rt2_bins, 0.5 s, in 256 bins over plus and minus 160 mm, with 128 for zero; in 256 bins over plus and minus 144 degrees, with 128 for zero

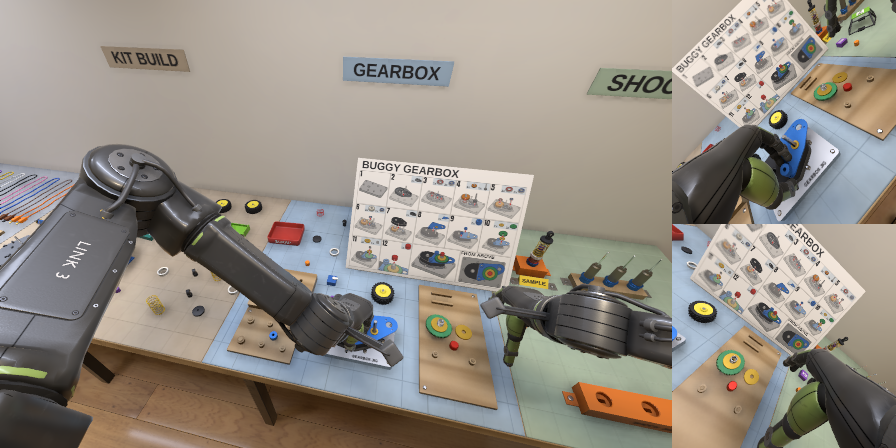R 458 -233 112, -1 -1 -100, 100 -1 -1, 96, tips 15 -13 123, 24 105 124, 6 106 125, -10 40 66, -21 39 59. L 410 39 66, -1 -1 -100, -96 27 0, 24, tips 15 -27 124, 23 -67 125, 7 -67 125, -10 -40 66, -21 -39 60. Base. Camera 106 16 628, 74 16 -65, 21 -98 0

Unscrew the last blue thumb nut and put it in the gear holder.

0 128 128 128 128 128 128 0 128 128 128 128 128 128 128 128 128 128 128 128 128 128 128 128 128 128 128 128 130 225 128 123 128 128 134 128 128 134 128 128 128 128 128 128 128 128 128 128
